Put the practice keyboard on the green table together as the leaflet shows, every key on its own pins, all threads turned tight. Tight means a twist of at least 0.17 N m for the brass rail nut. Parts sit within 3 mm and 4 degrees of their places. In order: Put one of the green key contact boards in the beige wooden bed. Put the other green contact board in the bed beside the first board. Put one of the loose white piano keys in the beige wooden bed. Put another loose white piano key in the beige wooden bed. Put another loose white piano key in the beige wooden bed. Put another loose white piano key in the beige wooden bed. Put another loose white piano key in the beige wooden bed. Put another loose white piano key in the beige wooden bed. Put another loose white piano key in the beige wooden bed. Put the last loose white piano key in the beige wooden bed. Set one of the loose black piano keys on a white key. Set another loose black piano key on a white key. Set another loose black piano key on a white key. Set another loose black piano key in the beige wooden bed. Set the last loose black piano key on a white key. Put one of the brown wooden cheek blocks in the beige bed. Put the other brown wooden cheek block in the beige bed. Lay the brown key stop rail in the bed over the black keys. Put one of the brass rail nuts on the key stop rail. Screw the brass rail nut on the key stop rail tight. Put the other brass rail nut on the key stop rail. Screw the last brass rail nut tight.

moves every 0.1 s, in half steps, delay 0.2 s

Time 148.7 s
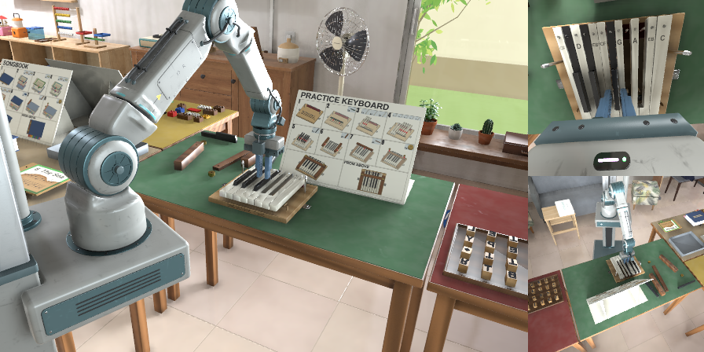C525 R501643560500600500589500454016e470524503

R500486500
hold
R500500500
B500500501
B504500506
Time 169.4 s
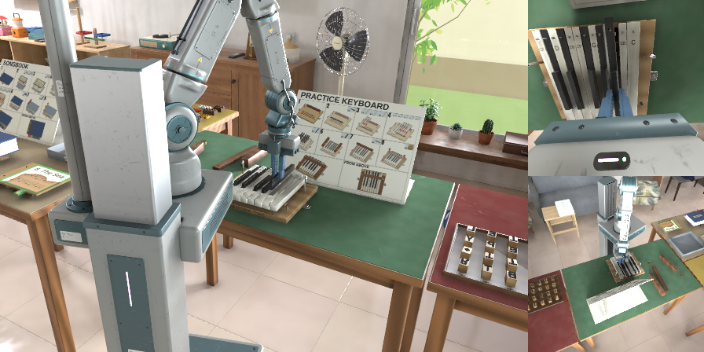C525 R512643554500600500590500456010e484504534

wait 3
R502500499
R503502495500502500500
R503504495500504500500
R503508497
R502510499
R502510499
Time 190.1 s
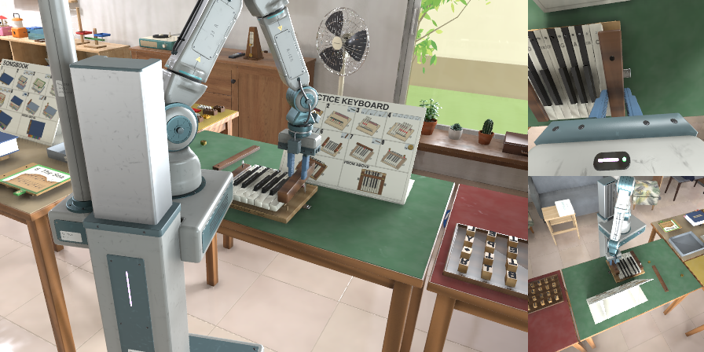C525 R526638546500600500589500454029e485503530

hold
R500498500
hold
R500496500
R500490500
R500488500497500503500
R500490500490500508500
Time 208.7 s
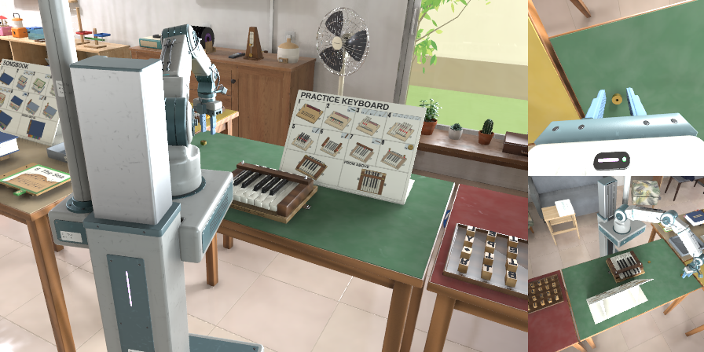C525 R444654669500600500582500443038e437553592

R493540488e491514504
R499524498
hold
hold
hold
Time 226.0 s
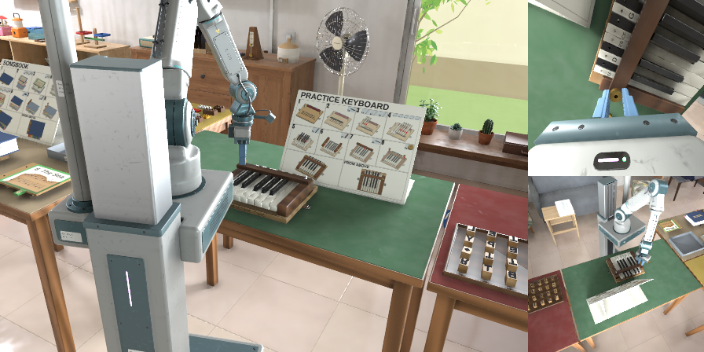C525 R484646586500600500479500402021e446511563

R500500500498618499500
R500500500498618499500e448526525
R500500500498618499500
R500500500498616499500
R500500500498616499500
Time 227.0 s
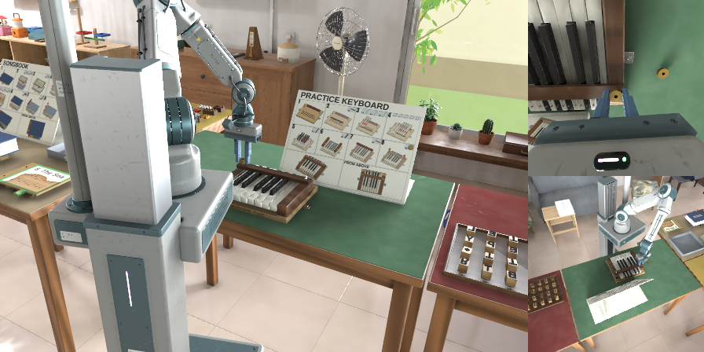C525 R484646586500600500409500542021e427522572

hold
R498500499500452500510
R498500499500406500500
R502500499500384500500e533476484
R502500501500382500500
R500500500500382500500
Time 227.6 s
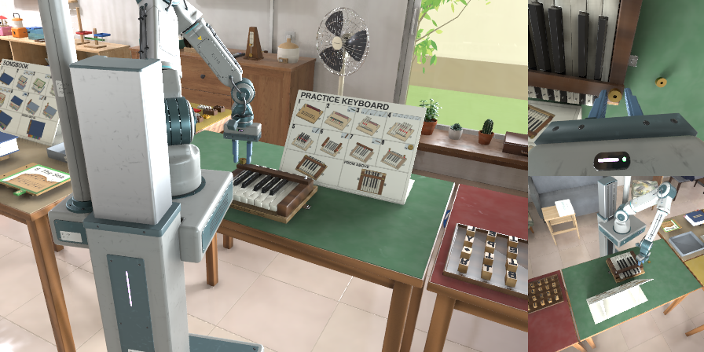C525 R484646586500600500400500501031e432518570

R500498500500382500500
R501498498500382500500
R500500500500384500500
R500500500499384502500
R500500500499382502500
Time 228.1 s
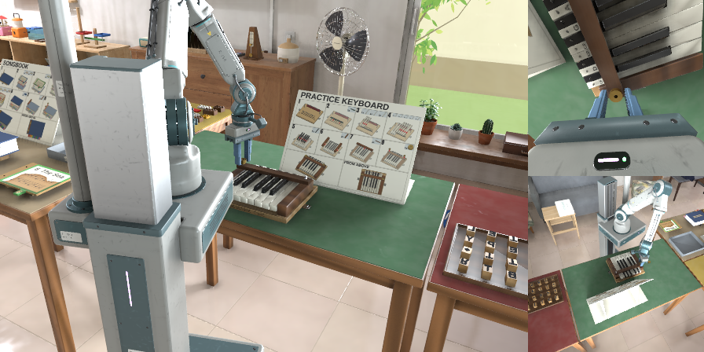C525 R484646586500600500451500413031e443512565

R501500498500382500500
R501500498500384500500
R500500500500384500500
R499500502499384502500
R500500500499382502500
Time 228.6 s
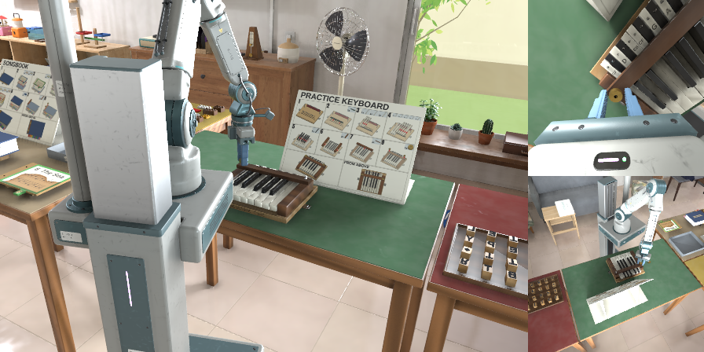C525 R484646585500600500551500414031e454509559

R501500498499382502500
R501500498502384501500
R500500500502384501500
R500500500500384500500e526498486
R502500501500384500500
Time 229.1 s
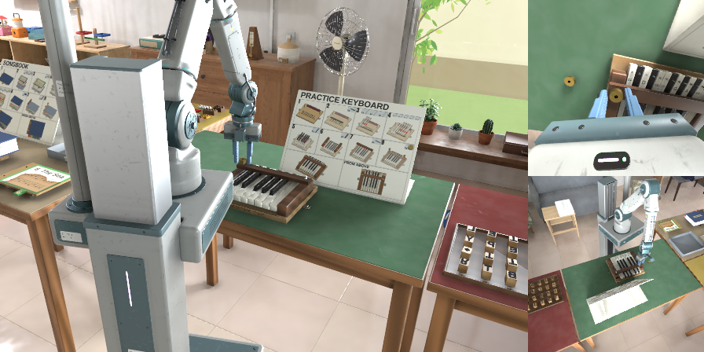C525 R484646585500600500599500513031e464507555

R500500500500384500500
R501498498500382500500
R500500500499382502500
R500500500499384502500
R500500500500384500500
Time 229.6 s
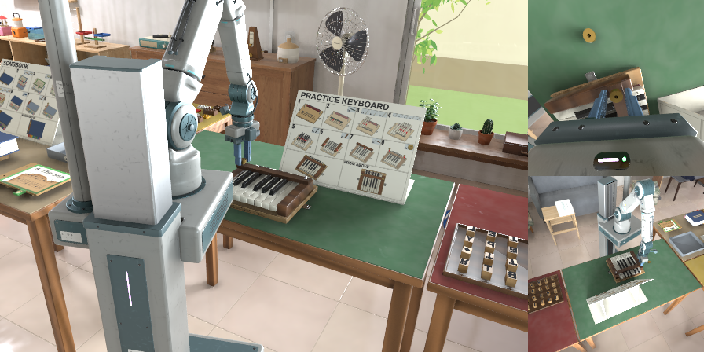C525 R484646585500600500547500589031e472507551

R501500498500392500500
R500500500500430500500
hold
hold
R500500500500500500500
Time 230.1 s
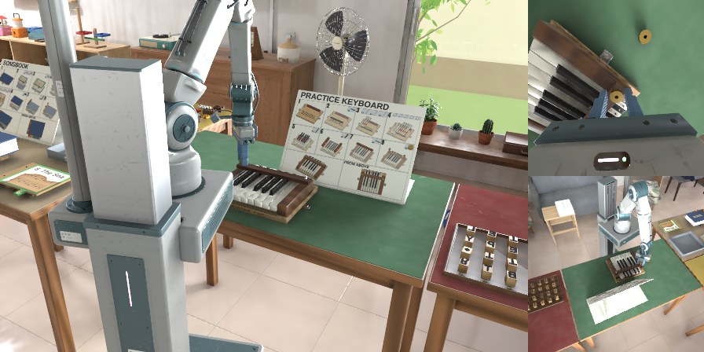C525 R484646586500600500466500594031e478508548

hold
hold
R498500499500548500469e481496509
R498500499500594500500
R499500498500616500500
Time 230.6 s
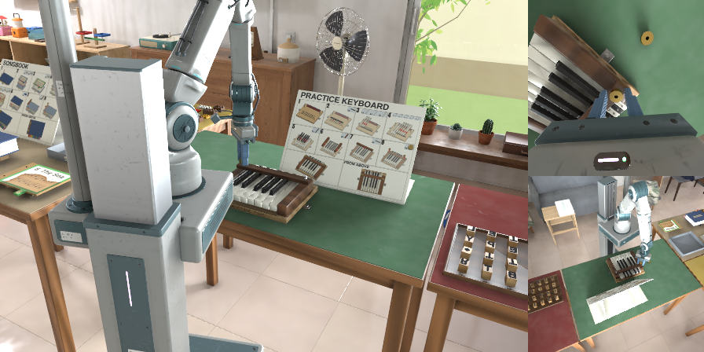C525 R484646586500600500468500595028e477508548

R499500498500618500500
R499500498500620500500
R498500499500620500500
R498500499498618499500
R498500499498616499500
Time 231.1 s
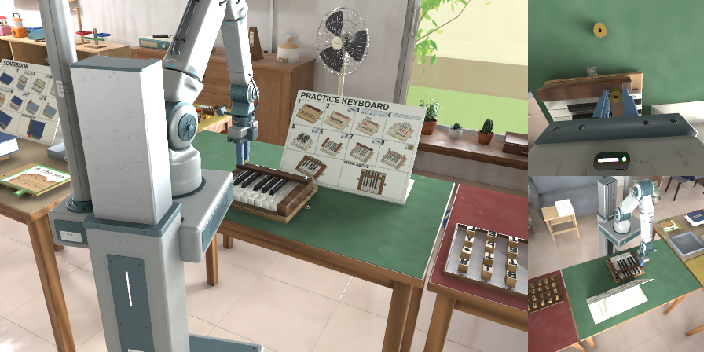C525 R484646586500600500565500576021e469507552

R498500499498616499500e459502520
R500500500500618500500
R500500500501618498500
R500500500499618498500
R500500500498616499500
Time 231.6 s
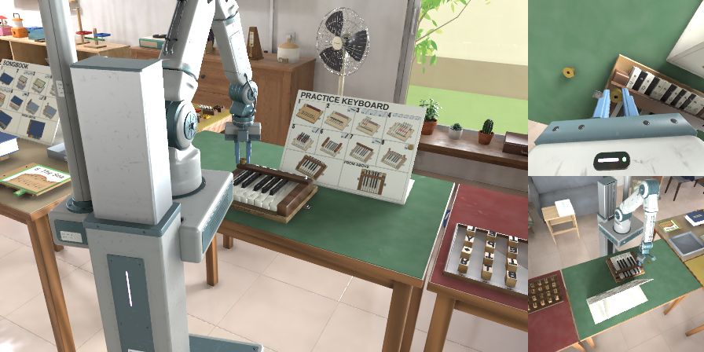C525 R484646586500600500598500480021e460508557

R500500500500616500500
R500500500500616500500
R500500500500618500500
R501500498498618499500e452514524
R501500498498616499500
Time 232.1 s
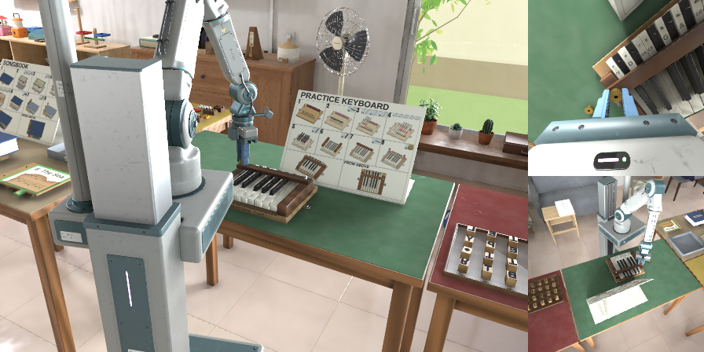C525 R484646586500600500531500405021e450510561

R501500498498616499500
R501500498498618499500
R501500498498618499500
R501500498498616499500
R501500498498616499500
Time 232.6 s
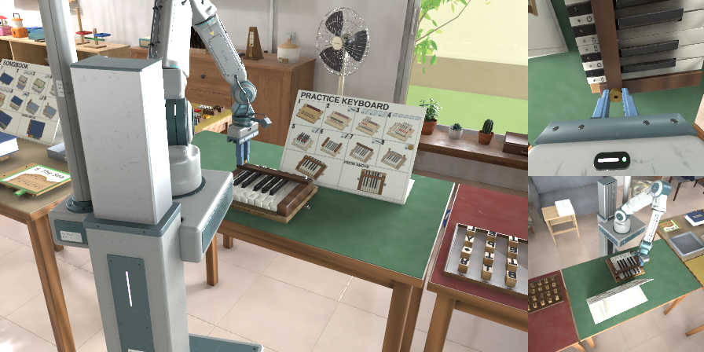C525 R484646586499600500432500426021e439514567

R501500498498618499500e450530524
R501500498498618499500
R501500498498610499500
R501500498498570499500
R499500498498528499500
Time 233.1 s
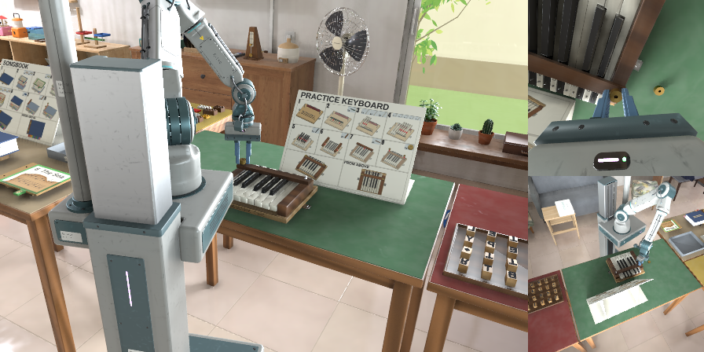C525 R484646586500600500405499531021e428521572

hold
hold
R499500498500452500510
R499500498500404500500
R501500498500382500500
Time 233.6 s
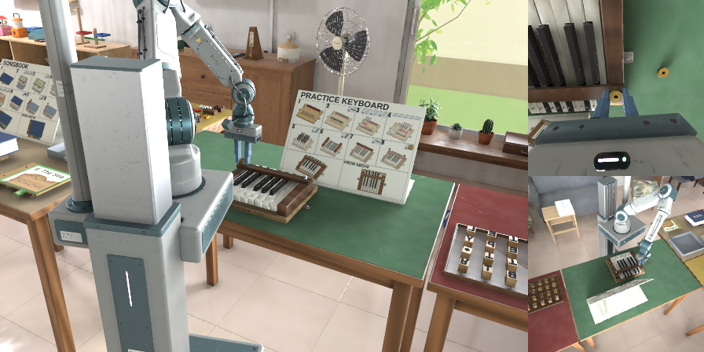C525 R484646586500600500408500540021e428521572

R502498501500382500500e534476482
R499498502500382500500
R500500500500382500500
R500500500500382500500
R500500500500384500500
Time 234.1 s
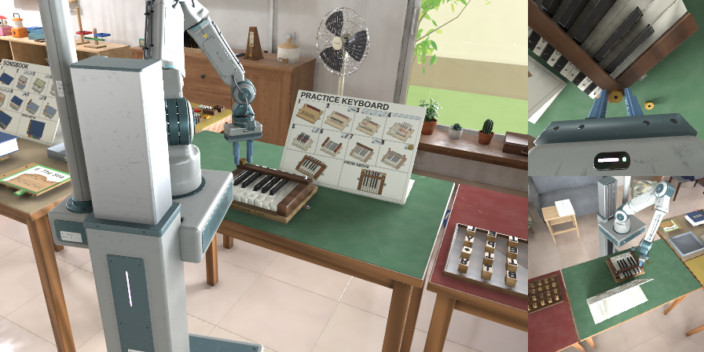C525 R484646585500600500419500441031e438515567

R500500500500384500500
R501500498499382502500
R500500500499382502500
R500498500502384501500
R500500500502384501500
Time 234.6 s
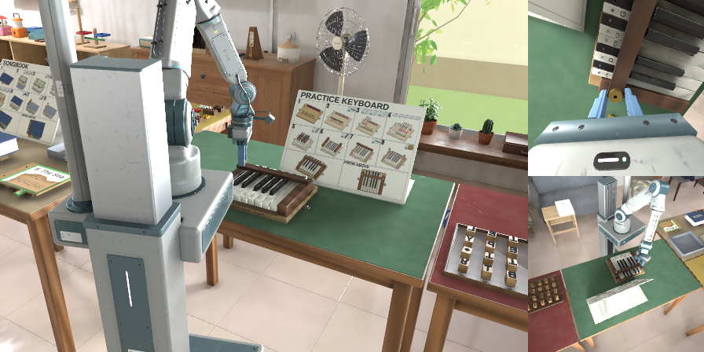C525 R484646585500600500512500401031e450510562

R500500500499382502500
R500500500500382500500
R500500500500384500500
R501500498500384500500e528496487
R502500501500384500500
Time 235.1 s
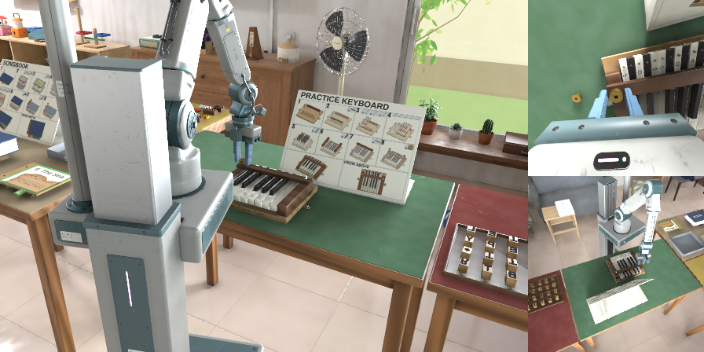C525 R484646585500600500592500461031e460508557

R500500500500384500500
R500498500499382502500
R500500500499382502500
R500500500500384500500
R500500500500384500500
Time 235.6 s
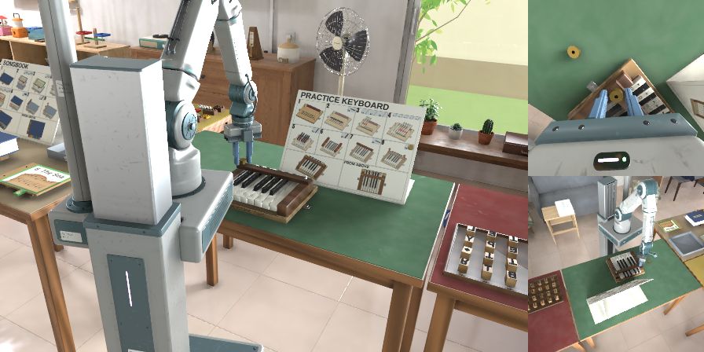C525 R484646586500600500579500562031e468507553

R500500500500384500500
R500500500499384502500
R500500500499392502500
R500500500502430501500
R500500500502472501500
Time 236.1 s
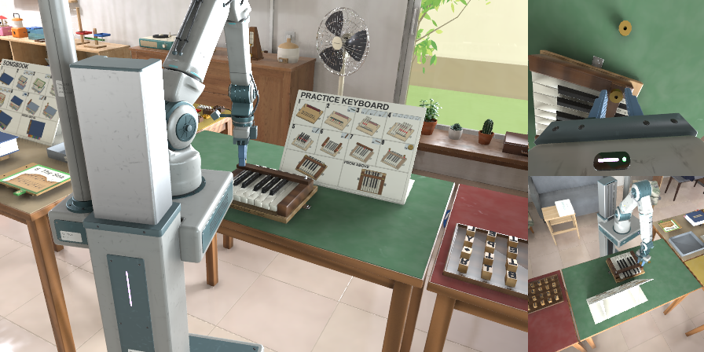C525 R484646586500600499486501599031e477508549

hold
hold
R500500500500548500469e478498513
R500500500500596500500
R499500498498618499500
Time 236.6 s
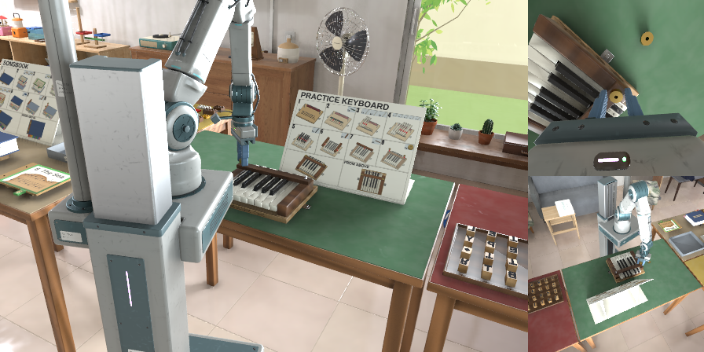C525 R484646586500600500467500595031e477508549

R501500498498618499500
R501500498498618499500
R501500498498616499500
R501500498498616499500
R501500498498618499500
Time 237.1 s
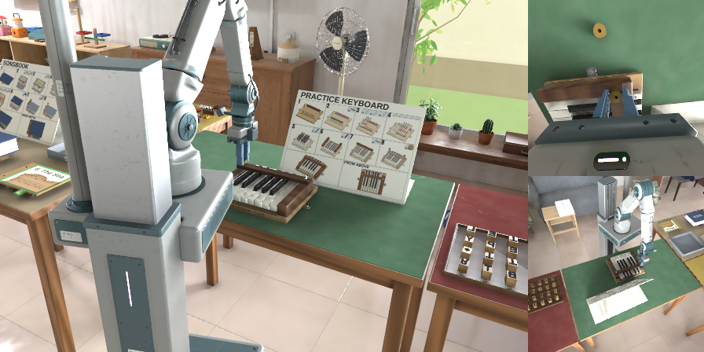C525 R484646586500600500565500576021e468507553

R501500498498618499500
R498500499498616499500
R498500499498616499500
R498500499498616499500
R498500499498616499500e455508521
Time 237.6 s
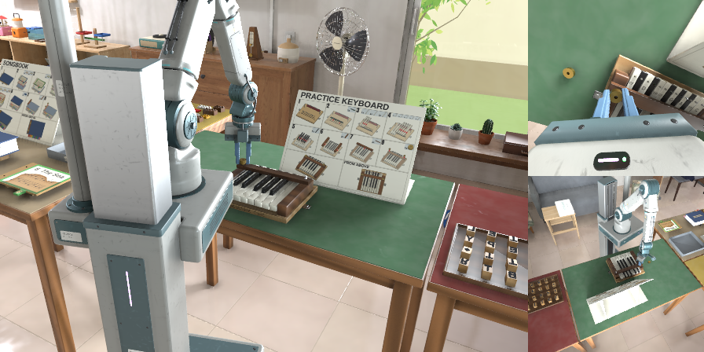C525 R484646586500600500595500470021e460508557

R498500499498618499500
R500500500498618499500
R500500500498616499500
R500500500499616498500
R500500500499616498500
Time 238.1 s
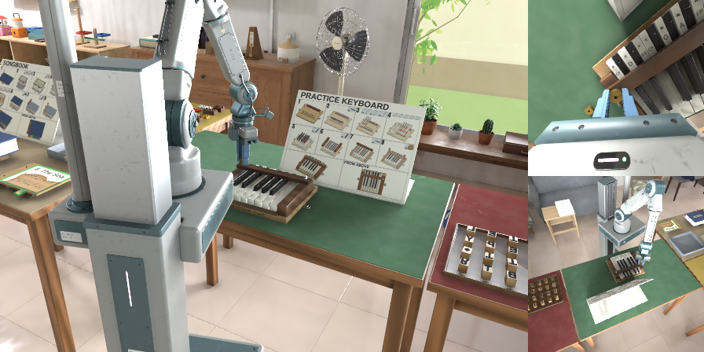C525 R484646586499600500531500405021e450510562

R498500499500618500500
R498500499500618500500e452520524
R500500500500616500500
R500500500498616499500
R500500500498618499500
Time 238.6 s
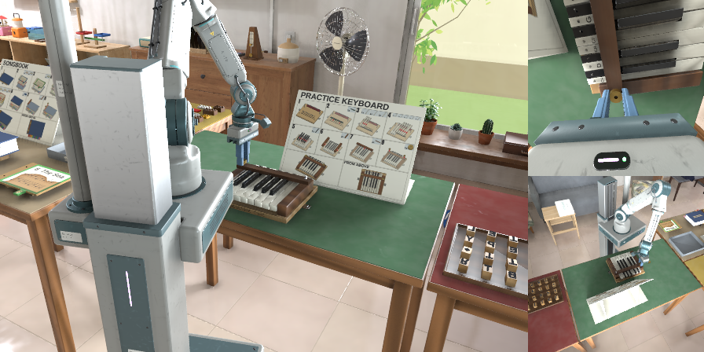C525 R484646585500600500425500434021e438515568

R500500500500618500500
R499500502500618500500
R499500502498610499500e457530520
R499500502498570499500
R499500502501526498500
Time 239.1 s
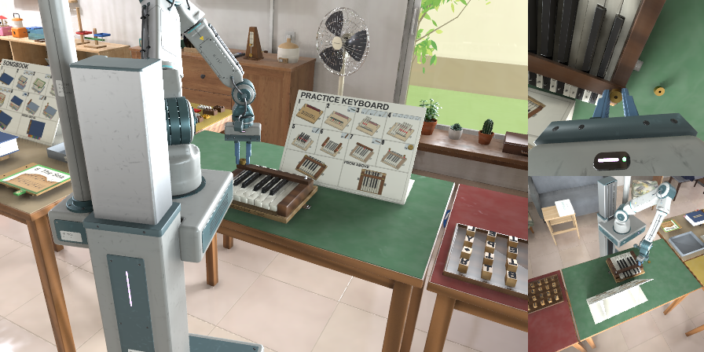C525 R484647585500600500403500522021e428522572

R499500502501504498500
hold
hold
R500500500500500500500
hold
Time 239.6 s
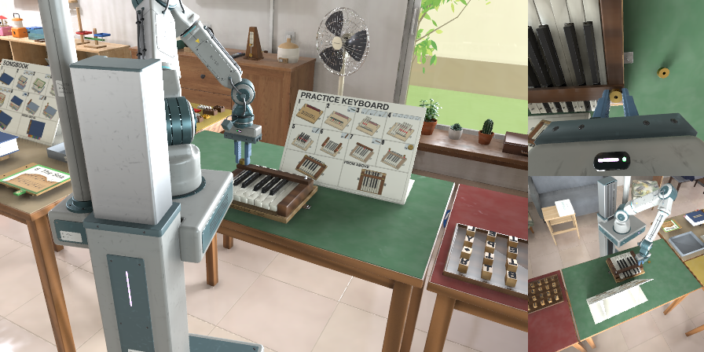C525 R484647585500600500410500543021e426523573

hold
hold
R500500500500500500500
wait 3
R500500500500490500510
R500500500500450500500
R500500500500408500500
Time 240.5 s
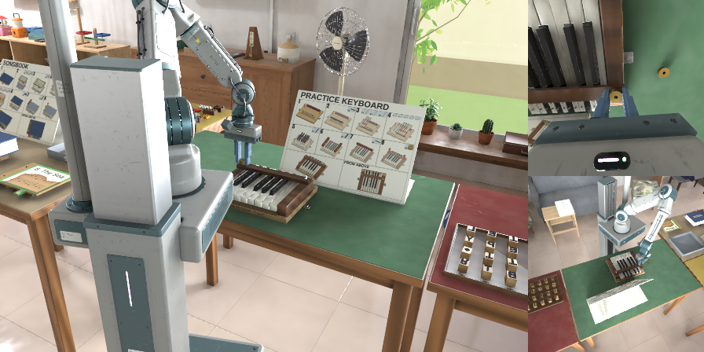C525 R484647585500600500409500541027e427523573

R500498500500386500500
R500500500500382500500
R500500500500384500500
R500500500499384502500e538480481
R500498500499382502500
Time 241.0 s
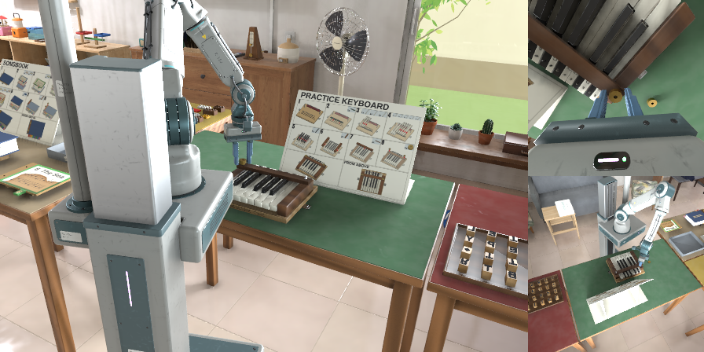C525 R484647586501600500413500450031e436516568

R500500500500382500500
R500500500502384501500
R501500498499384502500
R500498500499382502500
R500500500500382500500
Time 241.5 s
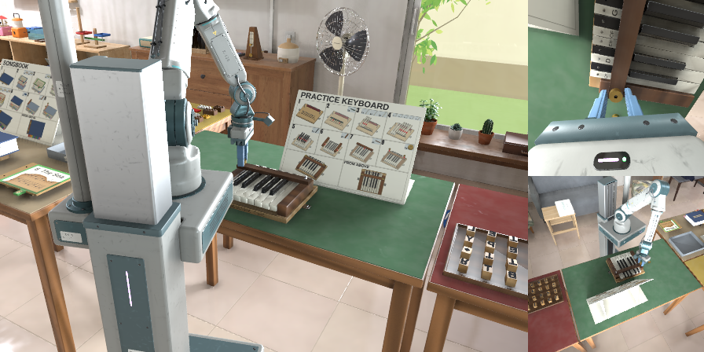C525 R484647585500600500500500400031e447511563

R500500500500382500500
R501500498500384500500
R500500500499384502500
R501500498499384502500
R502500501500382500500e531494486
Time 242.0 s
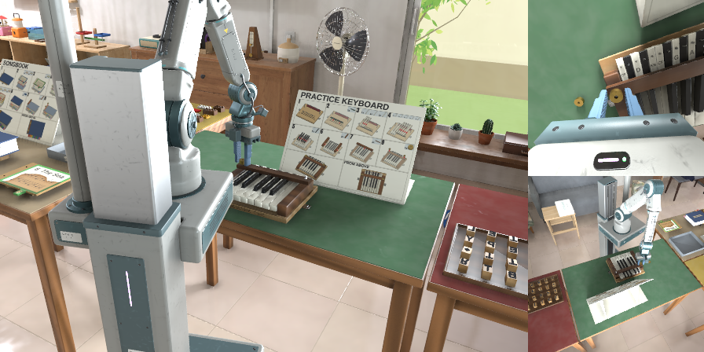C525 R484647585500600500588500452031e458509558

R500500500500382500500
R498500499499384502500
R500500500499384502500
R502498501502384501500
R500500500502384501500
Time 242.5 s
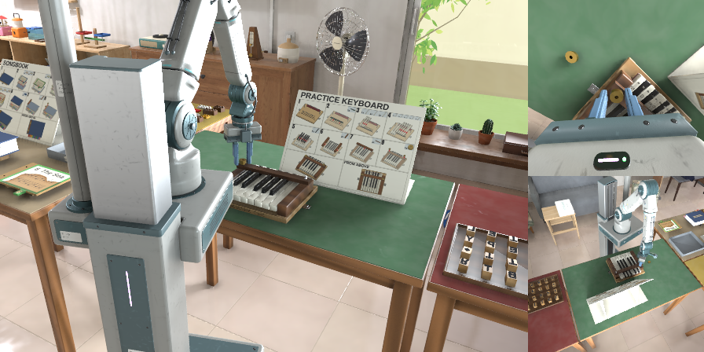C525 R484647586500600499585500553031e467508554

R501500498500384500500
R501500498499384502500e528502487
R500500500499382502500
R500500500500390500500
R500500500500430500500
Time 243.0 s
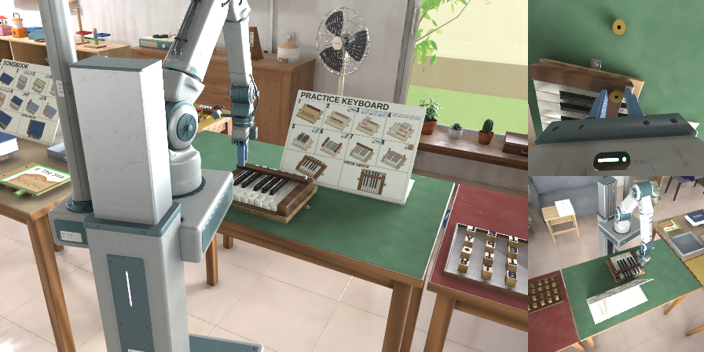C525 R484646586500600500496500600031e475508550

R500500500500474500500
hold
hold
R498500499500548500469
R498500499500596500500
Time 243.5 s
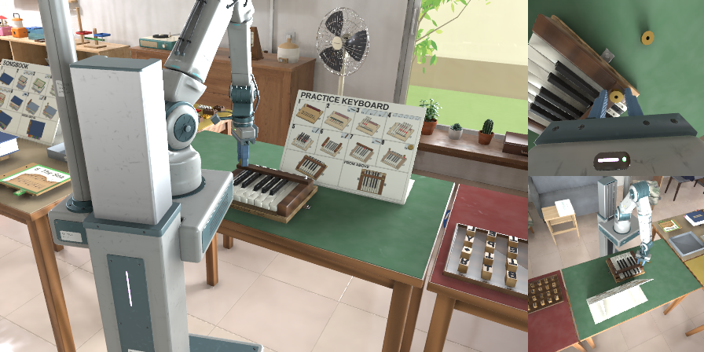C525 R484647586500600500465500594031e477508549

R499500498500618500500
R501500498500618500500
R501500498500618500500
R501500498499620498500
R501500498499620498500
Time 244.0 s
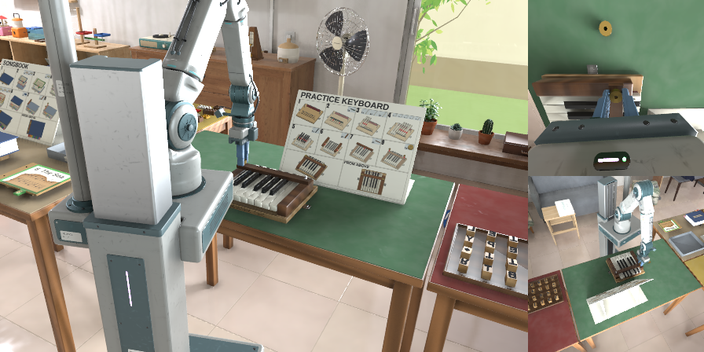C525 R484647586500600500557500582021e470508552

R499500498498618499500
R499500498500618500500
R499500498500618500500
R501500498500618500500e459506520
R501500498498618499500
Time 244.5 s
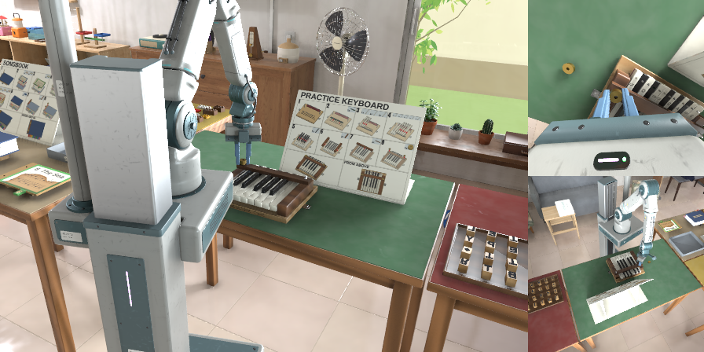C525 R484647586500600500598500479021e462508557

R501500498498618499500
R501500498498618499500
R501500498498618499500
R501500498499614498500
R501500498499594498500
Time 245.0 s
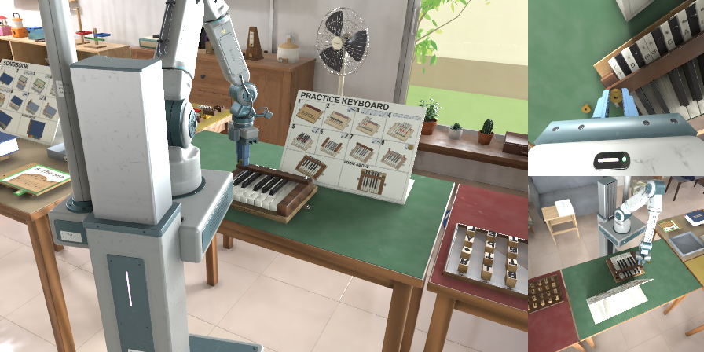C525 R484647586499600500539500408021e451510562

R501500498498572499500
R501500498500560500500
R501500498500556500500
R501500498500556500500
R501500498500556500500
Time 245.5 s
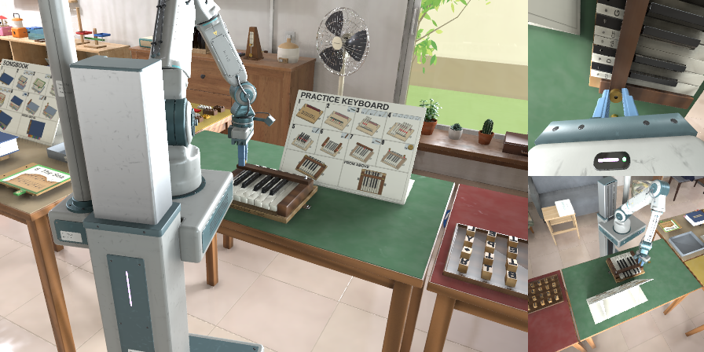C525 R484647586500600500472500404021e445512565

R501500498498544499500
R500500500500494500500
hold
hold
hold
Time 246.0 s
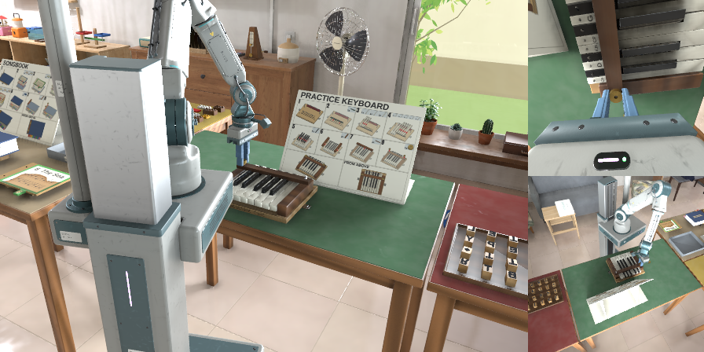C525 R484647586500600501455500411021e443513566

hold
R501500498498514499500
R501500498498530499500
R501500498498542499500
R500500500500542500500
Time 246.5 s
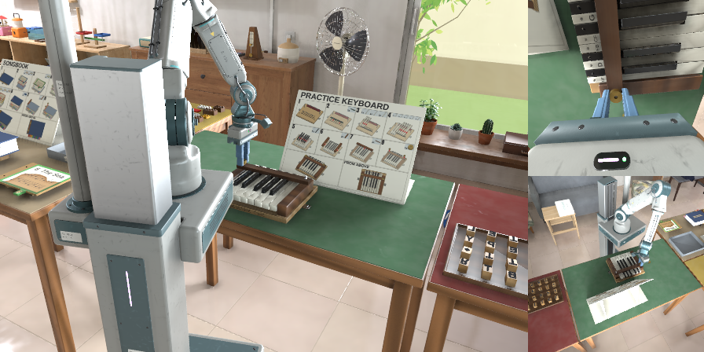C525 R484647586500600500448500415021e442514566

R500500500500528500500
hold
hold
R500500500500502500510
hold
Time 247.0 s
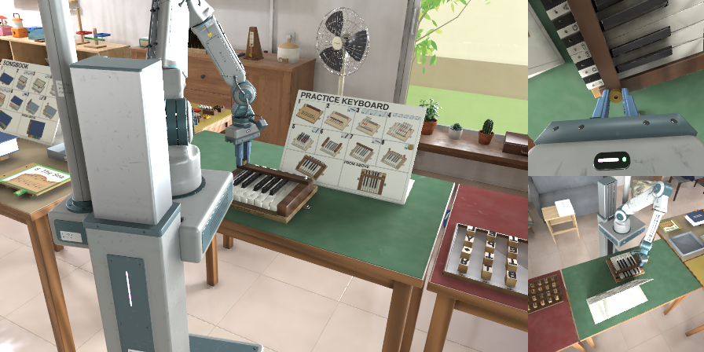C525 R484647586500600500433500426022e440514567

hold
R500500500500502500500
R500496500
R498482499500496500500
R495468503500486500500
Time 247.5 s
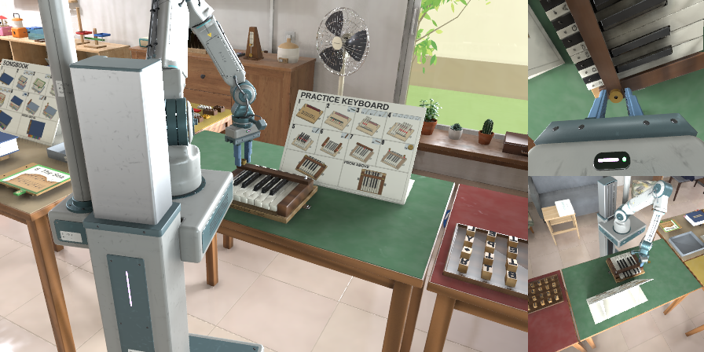C525 R484647586500600500432500427032e440514567

R481468516500458500500
R469478529500426500500
R462488535500406500500
R459494537500398500500
R457498538499396502500
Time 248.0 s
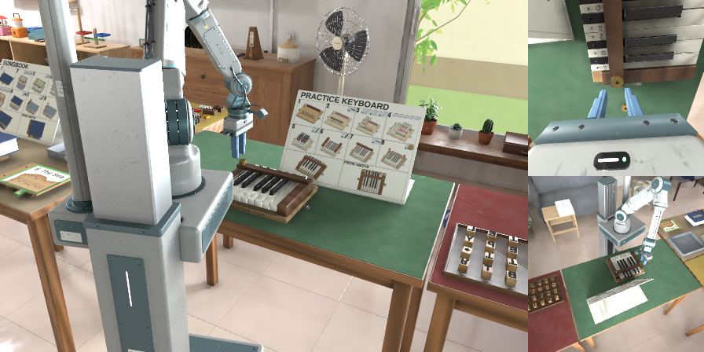C525 R479640590500600500473500404032e437510561

R457502538499398502500e501498498
R462506535500404500500
R463512531500408500500
R467522530500416500500
R470534527499428502500
